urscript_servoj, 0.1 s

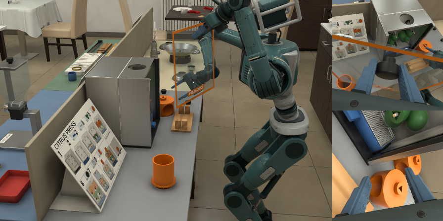R joints 109 13 -120 123 -140 83 47, 468 -25 924, 82 0 -58, 56 -24 79, 57. L joints 150 76 -82 92 -65 105 3, 343 388 1325, 66 -36 -67, -48 -87 -1, 35. Torso joints 331. Base. Camera 257 1854 1685, 13 -90 -41, -99 -14 -1
servoj([1.9045, 0.2249, -2.0882, 2.1464, -2.4380, 1.4437, 0.8182]) # right
rq_move(122) # right
servoj([2.6209, 1.3194, -1.4389, 1.5983, -1.1257, 1.8344, 0.0603]) # left
rq_move(174) # left
set_torso([0.331])
set_base([0.000, 0.000, 0.0000])

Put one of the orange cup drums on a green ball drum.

servoj([1.9653, 0.4257, -2.0459, 2.1467, -2.2045, 1.2652, 0.6519]) # right
servoj([2.6230, 1.3182, -1.4370, 1.5964, -1.1257, 1.8342, 0.0613]) # left
rq_move(255) # left
